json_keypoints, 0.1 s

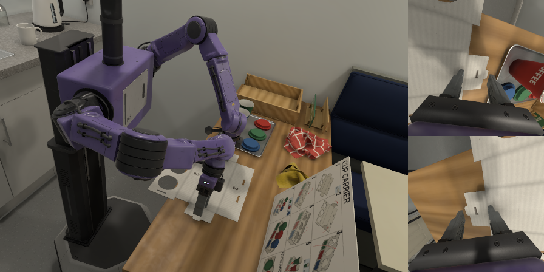R 440 -194 26, -5 -36 -93, 12 92 -36, 53. L 483 124 27, 5 36 -93, 12 93 36, 54. Base. Camera 473 -804 739, -9 81 -58, 96 22 15
{"right": {"points": [446.5, -151.1, 138.3, 436.1, -227.8, 39.6, 444.8, -160.1, 13.2]}, "left": {"points": [477.1, 81.3, 138.6, 487.1, 158.2, 39.9, 478.2, 89.8, 13.4]}, "base": [0.0, 0.0, 0.000]}

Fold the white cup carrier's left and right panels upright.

{"right": {"points": [445.7, -163.6, 149.3, 435.9, -235.7, 47.0, 444.9, -166.1, 23.8]}, "left": {"points": [479.1, 94.3, 149.6, 488.4, 166.4, 47.2, 479.3, 96.6, 24.1]}}
